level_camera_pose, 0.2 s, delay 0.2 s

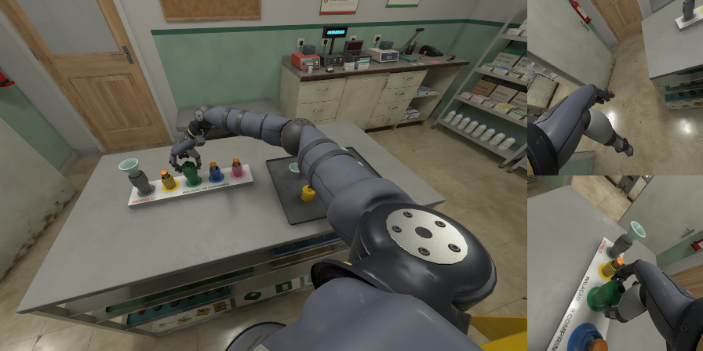R -282 473 520, 0 100 0, -99 0 -15, 50, tips 15 15 124, 24 79 126, 6 79 126, -10 41 66, -21 39 60. L -578 283 -183, 0 100 0, 65 0 -76, 96, tips 15 12 123, 21 -106 124, 4 -106 125, -13 -107 122, -28 -104 102. Base. Head -41 45. Camera 579, 0 70 71, 100 0 0
R429618380500600500401500485050t500500500i500500500m500500500r500500500l500500500 L355571204500600500565500424096t500500500i500500500m500500500r500500500l500500500 B500500500 E500500

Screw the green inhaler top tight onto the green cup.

R429618380500600500401500485029t500506500i500491500m500498499r500500499
